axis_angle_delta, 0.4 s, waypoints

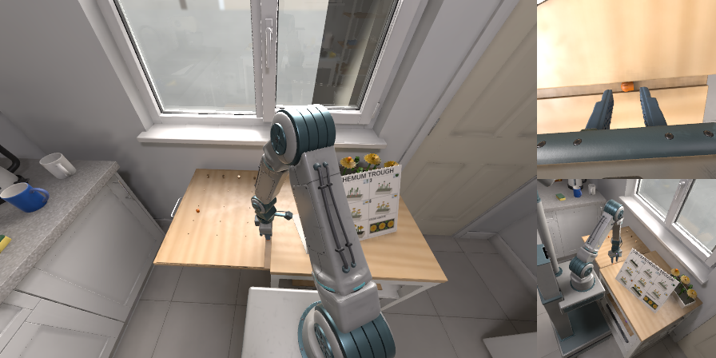R 411 175 23, 0 -7 -100, -100 0 -1, 34. Base. Head 3 46. Camera 4 154 768, 70 3 -72, 5 -100 0

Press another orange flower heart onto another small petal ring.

position: -0.1 0.0 -2.8; rotation: 1.00 0.10 -0.02 1.9
base: 0.0 0.0 0.0
